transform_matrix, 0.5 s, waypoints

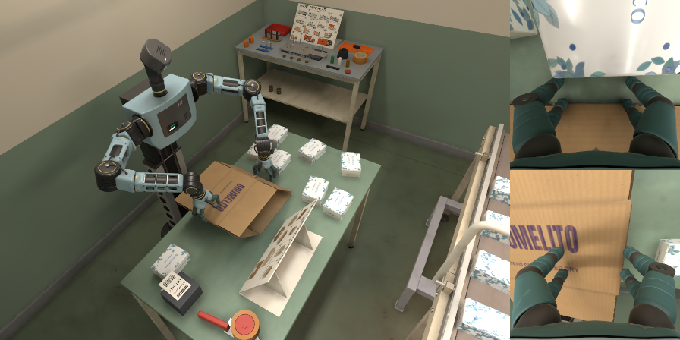R 474 -247 191, 1 21 -98, -3 -98 -21, 80, tips 19 -50 131, 19 46 131, -19 46 131, -19 -50 131. L 481 193 16, 0 0 -100, 100 -2 0, 85, tips 19 50 131, 19 -51 131, -19 -51 132, -19 50 131. Base. Camera 1190 -833 1338, -42 56 -72, 83 55 -6
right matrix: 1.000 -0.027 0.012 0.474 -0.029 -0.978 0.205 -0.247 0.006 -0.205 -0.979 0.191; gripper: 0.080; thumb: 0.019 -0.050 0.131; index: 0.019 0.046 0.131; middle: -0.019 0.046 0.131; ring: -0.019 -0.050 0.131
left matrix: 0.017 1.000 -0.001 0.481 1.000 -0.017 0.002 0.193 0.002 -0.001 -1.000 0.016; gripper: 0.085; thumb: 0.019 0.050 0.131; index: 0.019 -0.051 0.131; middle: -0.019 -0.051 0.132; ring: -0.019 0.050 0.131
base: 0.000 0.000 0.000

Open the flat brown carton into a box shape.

right matrix: 1.000 -0.027 0.009 0.476 -0.028 -0.956 0.294 -0.121 0.001 -0.294 -0.956 0.225; gripper: 0.072; thumb: 0.019 -0.051 0.131; index: 0.019 0.038 0.132; middle: -0.019 0.035 0.133
left matrix: 0.022 1.000 -0.004 0.482 0.993 -0.023 -0.117 0.195 -0.117 -0.001 -0.993 0.017; middle: -0.019 -0.051 0.131
